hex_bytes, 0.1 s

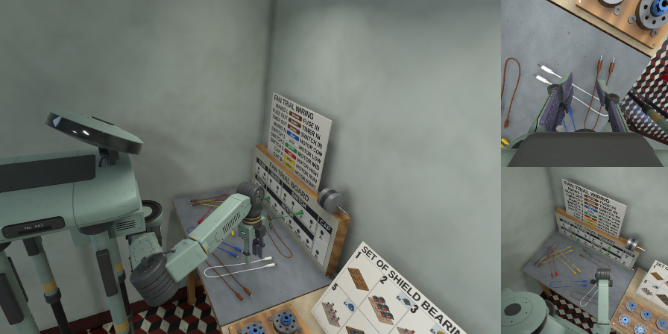R 57 735 745, 10 99 -8, -65 1 -76, 41. Base. Camera 867, 3 46 89, 100 -7 0

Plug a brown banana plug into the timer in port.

85F88B8907F57F8869A8B800800800
